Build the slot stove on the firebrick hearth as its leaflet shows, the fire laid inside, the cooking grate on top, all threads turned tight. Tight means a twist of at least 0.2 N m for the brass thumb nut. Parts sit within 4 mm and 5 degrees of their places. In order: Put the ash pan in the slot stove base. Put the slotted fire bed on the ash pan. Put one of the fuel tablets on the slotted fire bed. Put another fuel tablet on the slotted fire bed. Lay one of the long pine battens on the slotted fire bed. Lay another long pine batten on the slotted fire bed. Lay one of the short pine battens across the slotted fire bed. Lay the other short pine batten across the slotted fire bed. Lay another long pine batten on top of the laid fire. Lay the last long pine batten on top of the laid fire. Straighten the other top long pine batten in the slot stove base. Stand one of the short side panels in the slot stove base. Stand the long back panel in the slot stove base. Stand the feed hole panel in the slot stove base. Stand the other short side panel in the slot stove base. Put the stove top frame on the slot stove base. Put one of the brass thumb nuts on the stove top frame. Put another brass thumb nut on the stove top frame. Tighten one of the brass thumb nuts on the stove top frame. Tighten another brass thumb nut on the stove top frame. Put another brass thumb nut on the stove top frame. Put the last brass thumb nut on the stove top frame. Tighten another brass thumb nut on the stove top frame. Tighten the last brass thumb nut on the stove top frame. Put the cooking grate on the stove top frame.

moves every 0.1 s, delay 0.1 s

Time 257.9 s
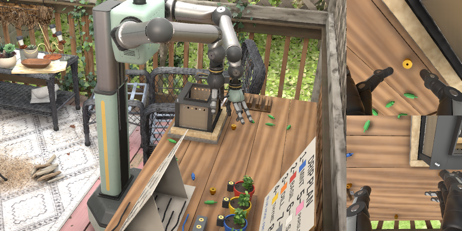C528 R550717692504600501525498597126t500425645i523573646m500573646r477573647e487623655 L578755736504600493452508587049t500538645i523397629m500472647r477397629e561650806

R511497461501533499500e495505496 Lt500488498i500503502m500520494r500502502
R511497461501533499500e497505497 Lt500498500i500501500m500499500r500500499
R511497460501533499500e499505498 Lt500498500i500500499m500498501
R510498460501532499500e501505499 Lt500500501i500498498m500489503r500499499
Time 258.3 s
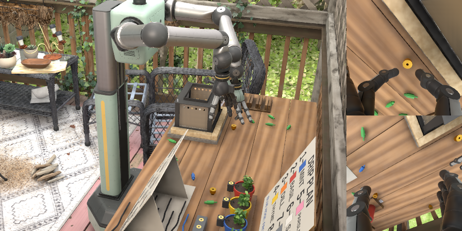C528 R555716672505600501574495568126t500425645i523573646m500573646r477573647e483627652 L578755736504600493452508587030t500529645i523400631m500481645r477399630e561650806

R511498460501533499500 Lt500499500r500496496
R511503461501533499500 Li500500501r500496496
R511513461502533498500 Li500499500
R509525466502528498500
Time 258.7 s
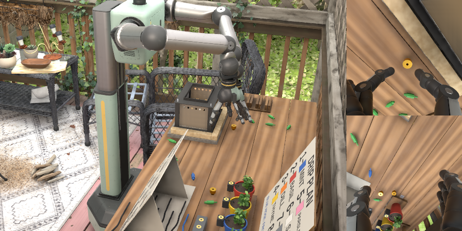C528 R560717656506600501595494530126t500425645i523573646m500573646r477573647e483629652 L578755736504600493452508587038t500529645i523397629m500473647r477400631e561650806

R506538478501519499500 Lr500496496
R503545489500510500500e513521502 Lr500496496
R501544496499504500500e511519502
R500536501
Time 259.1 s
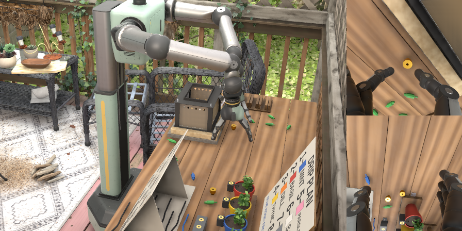C528 R563732644507600502600493499126t500425645i523573646m500573646r477573647e487638651 L578755736504600493452508587038t500529645i523397629m500473647r477400632e561650807

R499525502
R498516502
hold
R499500501500500499500
